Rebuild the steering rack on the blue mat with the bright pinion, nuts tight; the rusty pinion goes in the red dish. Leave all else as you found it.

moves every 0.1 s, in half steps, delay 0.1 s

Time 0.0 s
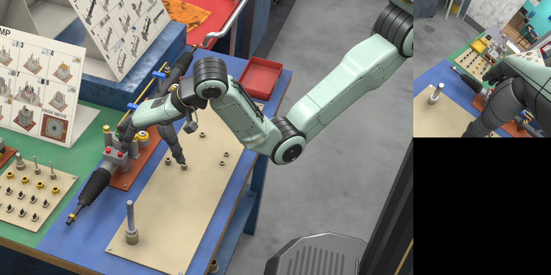C543 R478723476500600500404500527115t519487648i527625649m505626650r484626645e558731498

hold
R500496500
R500486500e500486500
R500472500e502472500
R500460500e500460500
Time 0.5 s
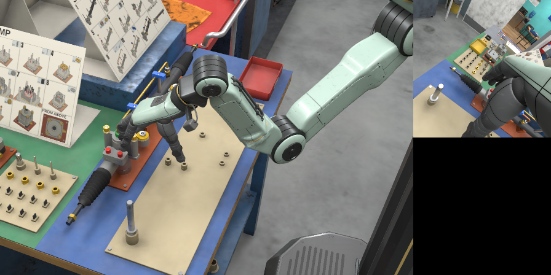C543 R478721476500600500404500527115t519487648i527625649m505626650r484626645e557730497

R502452500e498456498
R500448500e496454498
R500454500e498456500
R500460502e500460500
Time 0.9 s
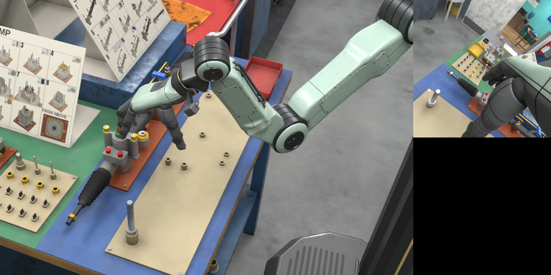C543 R478710476500600500404500527115t519487648i527625649m505626650r484626645e557720497

R500460502e500462500
R500464500e500462500
R500464500e502462500
R500460500e500460500
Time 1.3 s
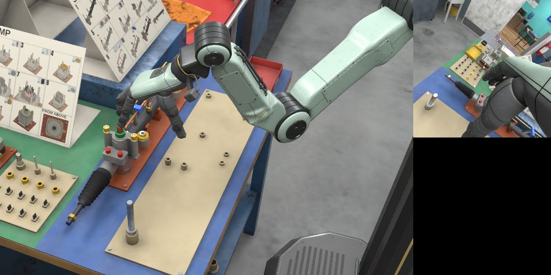C543 R478702476500600500404500527115t519487648i527625649m505626650r484626645e557711497

R500458500e500460500
R500460500e500460500
R500462500e502462500
R500464500e502462502
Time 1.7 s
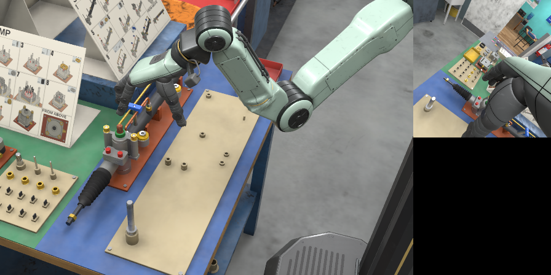C543 R478693476500600500404500527115t519487648i527625649m505626650r484626645e557702497

R500472500e506468504
R500486500
hold
hold
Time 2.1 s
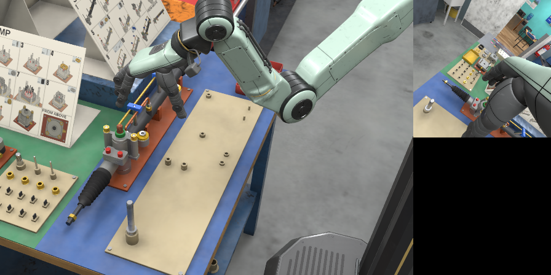C543 R478688476500600500404500527115t519487648i527625649m505626650r484626645e558696498

hold
hold
R502498502
Rm500498500
Ri497500500m500477498r500488501
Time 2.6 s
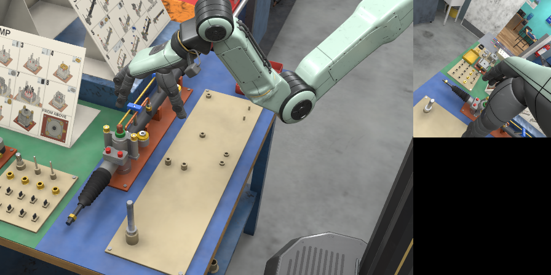C543 R478688476500600500404500527115t519487648i527625649m505626650r484626645e558696497

Ri495500500m501448482r500451492
Ri493500499m502435455r502430465
Rm502452449r503439438
Rm502479463r504471444
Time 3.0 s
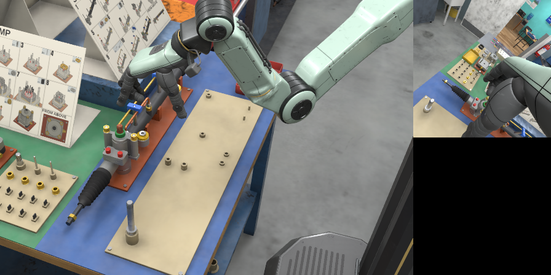C543 R478688476500600500404500527092t519487648i522624649m506574631r483577636e558696498

Rm501495485
Rm501498492
Ri499500500m500500494r500500497
R497508514t500503501i500497500r500500499
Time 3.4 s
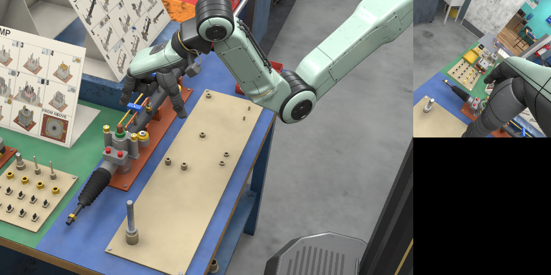C543 R478688476500600500404500527081t520487647i520621650m508552594r487549581e558696497

R492520538t500507501i500494500
R487532565t500510501i500491500
R482540583500502500500t500511501i500491500
R481546589t500510500i500490500
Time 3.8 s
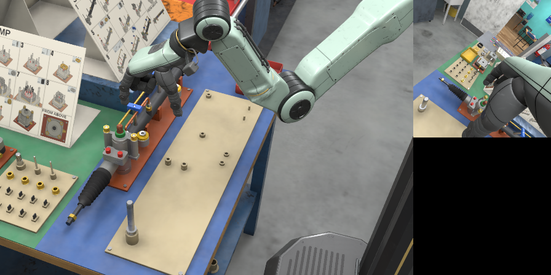C543 R477692483500600500404500527070t520494649i520614650m508553589r487549580e558700503

R481548589t500511500i500489500
R481546587t500510500i500489500
R481546587500502500500t500510500i500489500
R481548589t500510500i500490500
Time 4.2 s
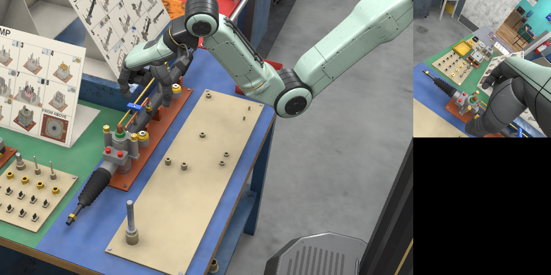C543 R472702503500600500404500528051t520507649i520601650m508553589r487549580e560706515

R481548589t500509500i500495500
R481548589500502502500t500509500i500496500
R481546589t500504499i500493499r500500499
R481546587t501517497i502478496m500500497r500500497
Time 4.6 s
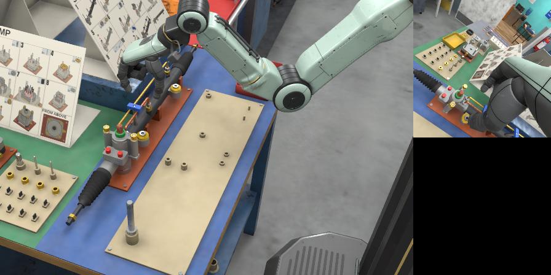C543 R468713523500600500404501529035t520518649i520592650m508553589r487549580e563711527

R481548587500502500500t499500500i499500500m500500501r499500500
R482558581t500503500i500501500m500500501r500500501
R484566573t499494501i498512502
R491566553
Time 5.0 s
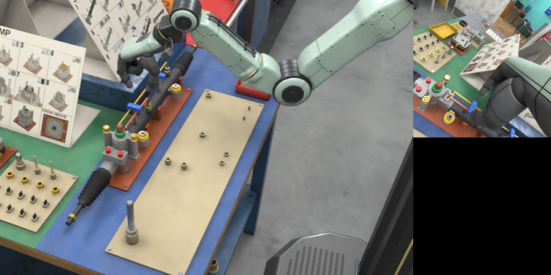C543 R464725542501600499405501530025t519524648i520585649m508553589r486548579e566714536

R495560528i499504500
R498540508i500501500
R500516500
hold
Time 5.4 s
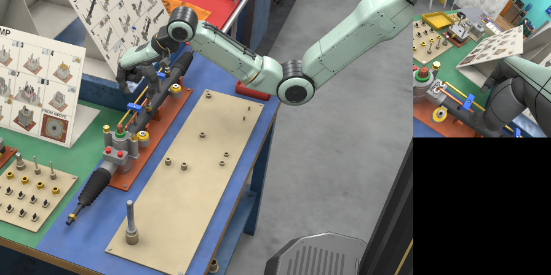C543 R463737549501600499405501530030t519522648i519590650m508553589r487549580e570717539

hold
hold
R492520492
R483538487
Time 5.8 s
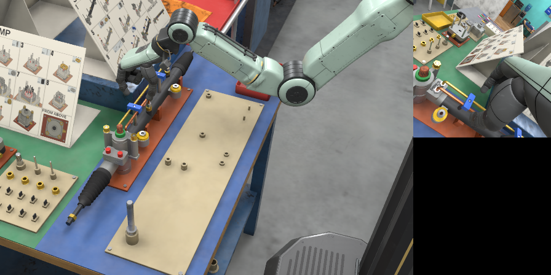C543 R463737549500600500405501530030t519522648i519590650m508553589r487549580e570717539

R487544491
R496538496500500502500
R500524500
R502508500
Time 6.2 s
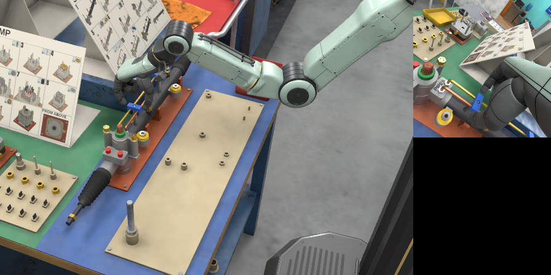C543 R460746547500600500405501530030t519522648i519590650m508553589r487549580e571718538

hold
hold
Rt500502500i500498500
Rt500505500i500494500
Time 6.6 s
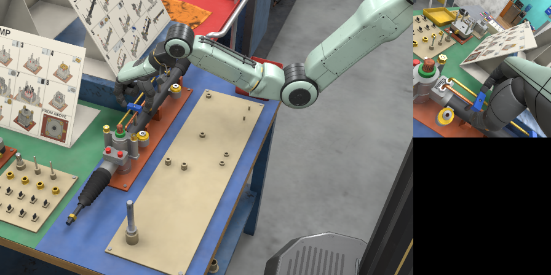C543 R461747547500600500405500530030t519522648i519590650m508553589r487549580e572718538

Rt500509500i500491500
Rt500511500i501489500
Rt500502500i500496499
Rt501512497i502486496m500500498r500500498
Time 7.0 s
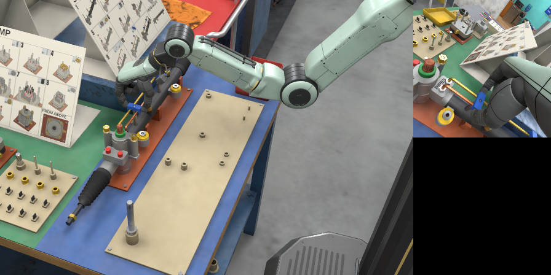C543 R461747547500600500405500530021t519528649i520584651m508553589r487549580e572718538

Rt502523493i504476492m500500496r500500496
Rt503529491i505471490
Ri505472491m500500496r500500496
Rt503529491i505471491m500500496r500500497
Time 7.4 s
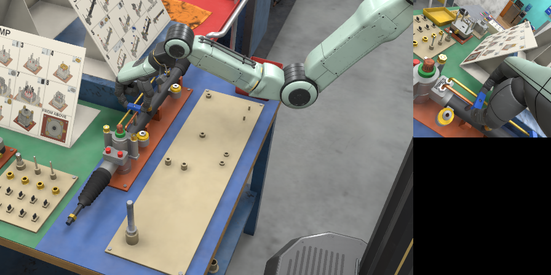C543 R461747547500600500405500530019t520529648i520582650m508553586r487549576e572718538

R500496500m500500496r500500497
R500486498m500500496r500500497
R498476498
R498462498i504470490m500500496r500501497
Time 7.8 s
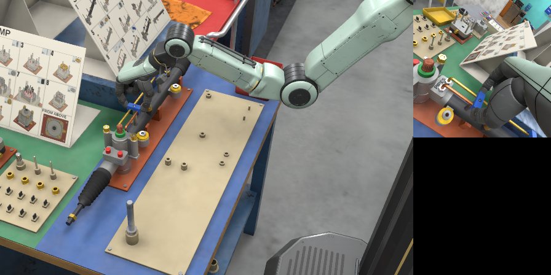C543 R461747548500600500405500530019t520530648i521583650m508553581r487549573e572718538

R500454498
R502478500m500500497r500501497
R500496500m500501498r500501498
hold
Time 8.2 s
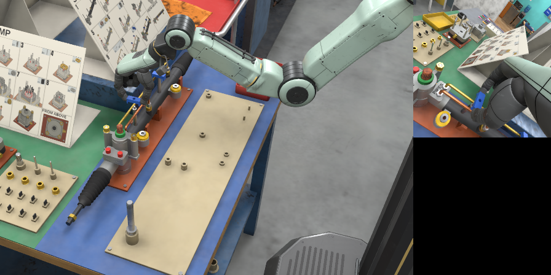C543 R461740547499600500405499530019t519529648i522582650m508553577r487550569e570717538

Rr499502499
R506500500t504527492i503473491
R524494497t504524494i502477493
R544494492t504522495i502479494
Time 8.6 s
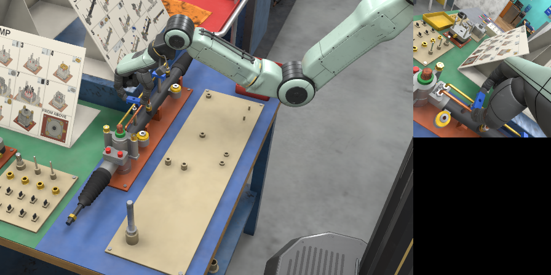C543 R461740547500600500405500530019t519529648i522582650m508554576r486552568e570717538

R571508484502502500500t503520495i502480495
R593530479502504500500t502520495i502482495
R599544479t501519495
R597552479500504498500i502483495
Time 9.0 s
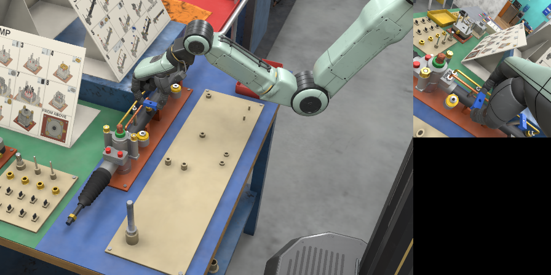C543 R475742544499600501405499531020t521529649i520582650m508554576r486552567e582724536

R595556481t501518496
R595558481500502498500
R593558479500502498500
R591562479500504498500
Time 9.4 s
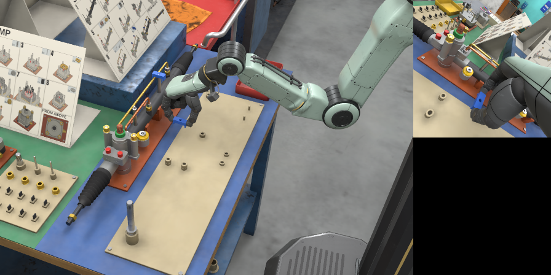C543 R496754539499600501406499533020t520529649i520582650m508554576r486552567e605733534

R577572484
R561582489500502500500
R534574494
R512558497
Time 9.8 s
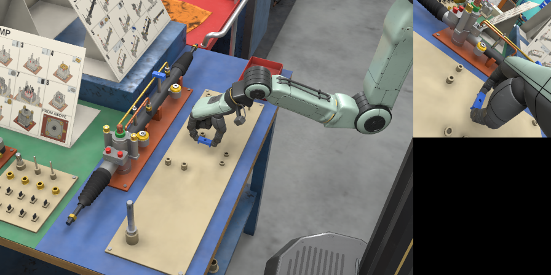C543 R513769536499600501407499536020t520529649i520582650m508554576r486552567e626736535

R500530498
R500510500
hold
hold
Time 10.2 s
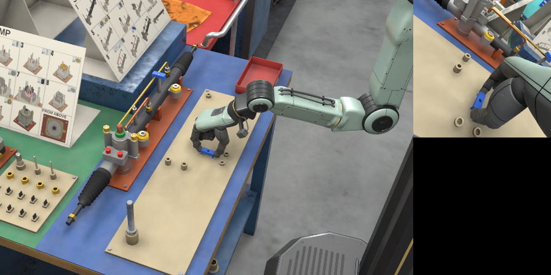C543 R515777535499600501407499536020t520529649i520582650m508554576r486552567e629736535

Rt501513497i502487497
R500502500t500505499i500496499
Rt500499500i500501500
hold
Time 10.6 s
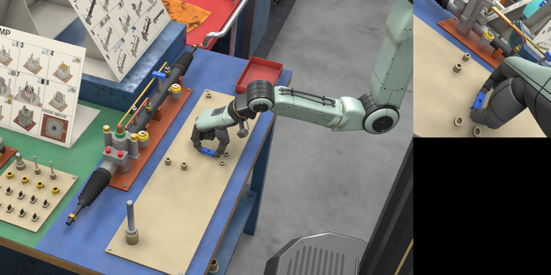C543 R515777535499600501407499536021t520528648i520583650m508554576r486552567e629736535

Rt500499500
Rt500499500i500501500
Rt500497500i500502500
R500496500t500494500i500506500m500499504r500498503
R500474500t500493500m500498508r501497507
R496452502t500496500m500498509r501497508
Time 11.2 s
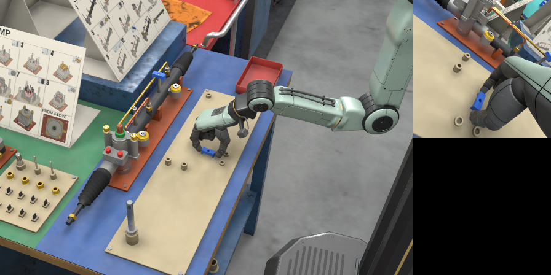C543 R515776535500600501407499536028t520524649i520588650m508553578r486551569e629736535

R483446519t500499500i500501500m500500507r500498507
R468450540500498500500t500501500m500501506r500500505
R455452558r500500504
R446452569500498498500
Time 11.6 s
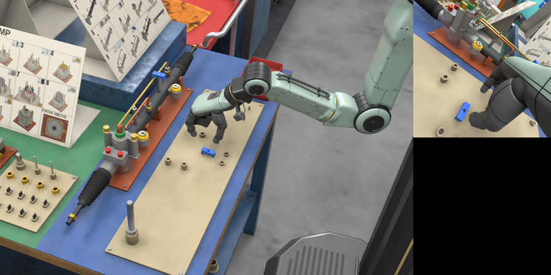C543 R510765541499600501406499535031t520521648i520590650m508552588r487548578e624736535

R444450573500498498500m500500501
R444448573500498500500
R444448573
R444450573500498500500
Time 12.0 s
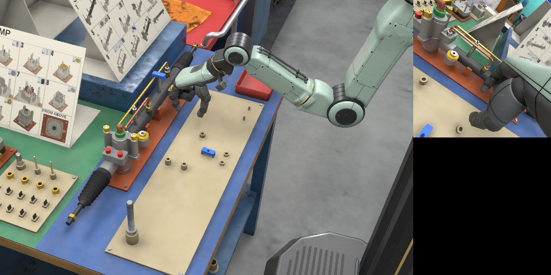C543 R498754557500600500406500533031t520522648i520590650m508552589r487548580e607733538

R444450573
R444450573502498500500
R444450573502496502500
R446450571
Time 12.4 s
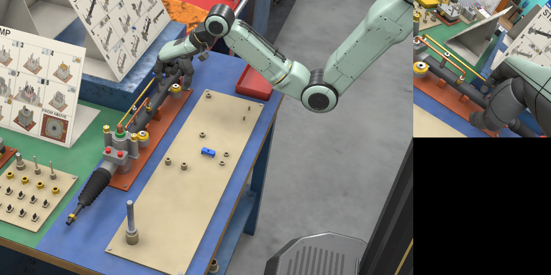C543 R486743574501600500405501531031t520522648i520590650m508552589r487548580e590727546

R451458565
R461472552500498500500
R477508529
R491542511
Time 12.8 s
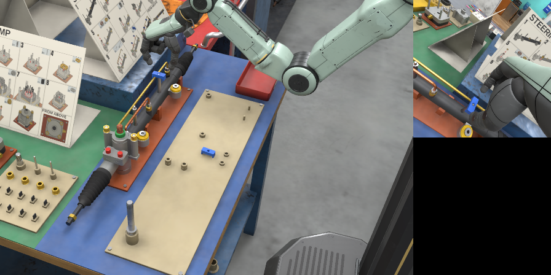C543 R476736587501600500404501530031t520522648i520590650m508552589r487548580e577719555

R500556500
R502548500
R502530500
hold
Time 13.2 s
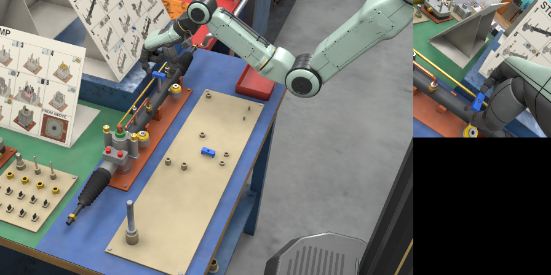C543 R476746587501600500404501530031t520522648i520590650m508552589r487548580e580721554

hold
hold
Rt500503500i500497500
Rt500507500i500493500
Rt499510500i500490500
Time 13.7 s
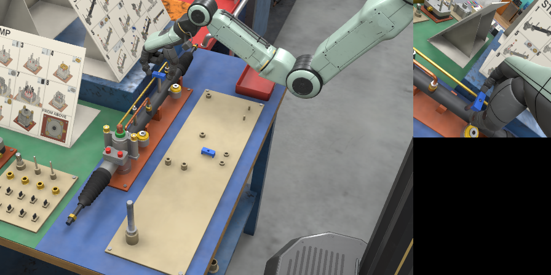C543 R476747587500600500405500530029t520523648i520589650m508552589r487548580e580721554

Rt500511500i501489500
Rt500501499i500497499
Rt501511497i502487496m500500498r500500498
Rt502522493i504477492m500500496r500500496
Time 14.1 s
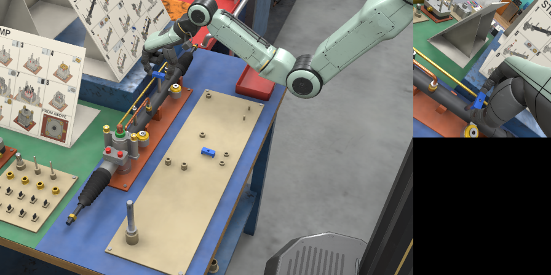C543 R476747587500600500405500530021t520528649i520584650m508552589r487548580e580721554

Rt503528492i505472491
Ri504473492m500500496r500500496
R500498498t502528491i504472491m500500496r500500497
R500492498m500500496r500500497
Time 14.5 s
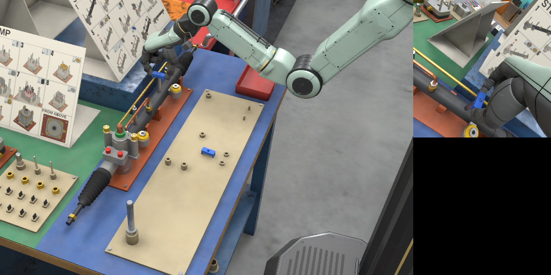C543 R476747587500600500405500530019t520530648i520582649m508553584r487548575e580721554

R500480498t502528492m500500496r500501497
R500468498
R500460498m500500496r500501497
R500472500
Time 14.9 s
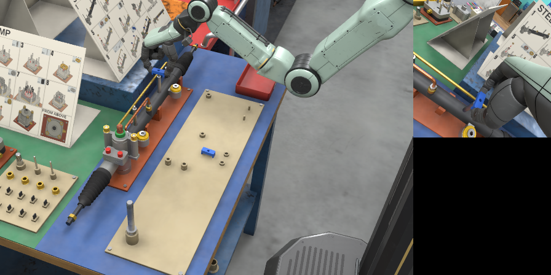C543 R476743587500600500405500530019t519530648i520582650m508553580r487549571e579721554

Rm500501497r500501497
R500500502
hold
Rt503528491m500501499r500502499
